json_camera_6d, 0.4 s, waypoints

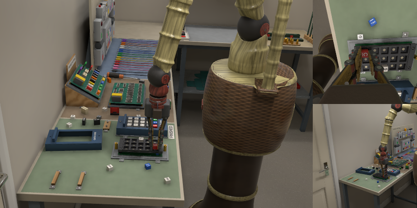R -3 148 1343, -5 90 44, -100 -5 -1, 17. Base. Camera 797, 5 -89 -44
{"arm": {"position": [-0.003, 0.148, 1.343], "rotation": [-0.011, 0.441, -0.897, -0.999, -0.047, -0.011], "gripper": 0.017}, "base": [0.000, 0.000, 0.000]}

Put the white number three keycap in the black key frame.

{"arm": {"position": [-0.005, 0.155, 1.346], "rotation": [-0.012, 0.440, -0.898, -0.999, -0.050, -0.011], "gripper": 0.032}, "base": [0.000, -0.001, 0.000]}
